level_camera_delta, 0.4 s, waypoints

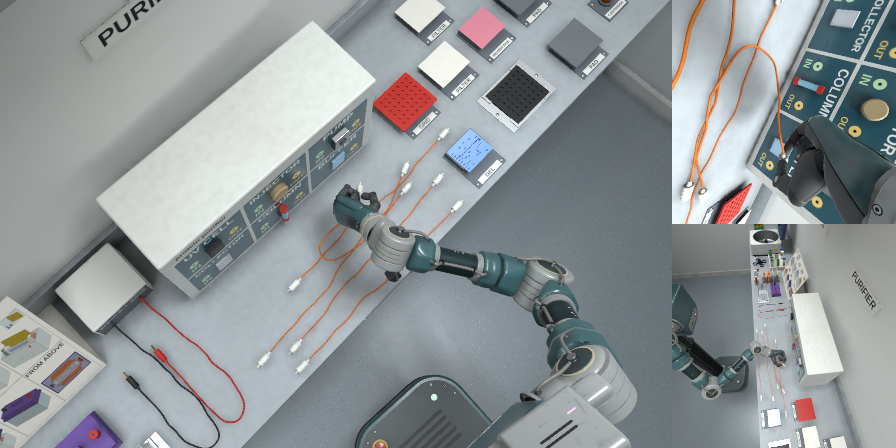R 61 1370 468, 21 50 84, -95 29 6, 2, tips 18 34 107, 18 58 109, 6 45 63, -11 43 56, -22 42 51. Base. Camera 1483, 1 96 28, 100 -1 0

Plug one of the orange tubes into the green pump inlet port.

R532433452506460466498t503525482i506476481m500500500r500500500l500500500 B500500500
